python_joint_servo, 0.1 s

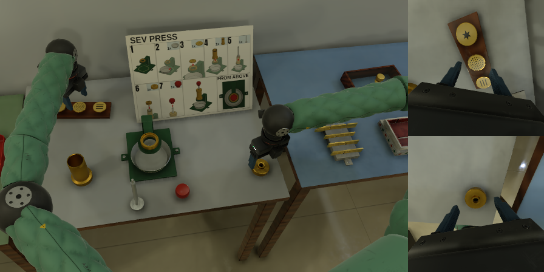R joints 111 63 -113 136 -87 80 -107, 543 -260 59, 0 0 -100, -4 -100 0, 80. L joints 95 21 -99 53 97 -87 62, 1042 170 67, 0 0 -100, 51 -86 0, 64. Torso joints 461. Camera 139 275 1085, 46 -33 -82, -51 -86 6
right.servo_j([1.929, 1.103, -1.969, 2.366, -1.521, 1.403, -1.875])
right.gripper.move(0.080)
left.servo_j([1.650, 0.364, -1.721, 0.923, 1.699, -1.511, 1.090])
left.gripper.move(0.064)
torso.move(0.461)

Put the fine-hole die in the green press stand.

left.servo_j([1.629, 0.361, -1.719, 0.914, 1.688, -1.496, 1.085])
